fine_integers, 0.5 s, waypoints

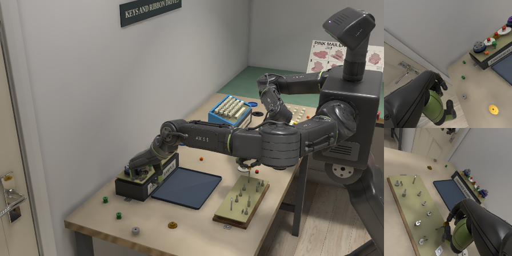R 321 71 908, 0 1 -100, 87 49 1, 2, tips 17 34 107, 18 57 108, 6 44 65, -10 42 57, -21 41 52. L 523 453 1006, 0 -1 -100, -100 -1 0, 14, tips 17 -26 106, 17 -67 108, 6 -43 74, -10 -40 66, -21 -39 60. Base. Camera -41 1413 1687, 36 -84 -41, -92 -40 0
32088,7132,90810,15788,27142,107,180,1670,3352,10683,1842,5658,10837,616,4407,6476,-968,4226,5713,-2129,4127,5221,52294,45275,100614,22239,-22125,104,1419,1705,-2614,10632,1720,-6739,10751,616,-4326,7424,-995,-4024,6618,-2134,-3927,5979,0,0,0

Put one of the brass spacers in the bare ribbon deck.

32069,6791,90157,15783,27148,107,23,1673,3747,10468,1892,5161,10601,612,4430,6545,-975,4242,5680,-2098,4128,5224,52298,45237,100632,22237,-22123,89,1428,1708,-2592,10641,1672,-6744,10749,615,-4329,7436,-998,-4025,6628,-2105,-3930,5986,2,-1,0
